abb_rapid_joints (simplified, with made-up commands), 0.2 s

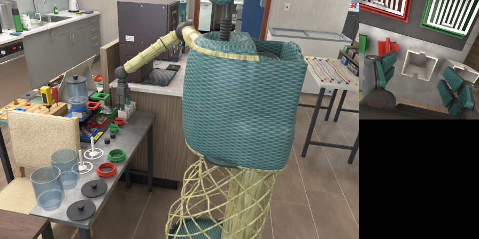R joints 112 71 36 97 -86 -57 29, 637 -594 103, -2 0 -100, -13 -99 0, 92. Torso joints 727. Base. Camera 126 1157 952, 6 -88 -46, -99 -10 4
MoveAbsJ [112.3,71.4,35.7,97.3,-85.9,-57.3,28.6], v10, fine, tool0;
g_MoveTo 92.3;
Set_torso [727.1];
Set_base [0.0,0.0,0.0];

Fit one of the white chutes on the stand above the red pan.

MoveAbsJ [110.1,69.8,35.1,96.2,-85.8,-54.8,29.4], v150, fine, tool0;
g_MoveTo 80.3;
Set_base [-0.1,0.0,0.0];
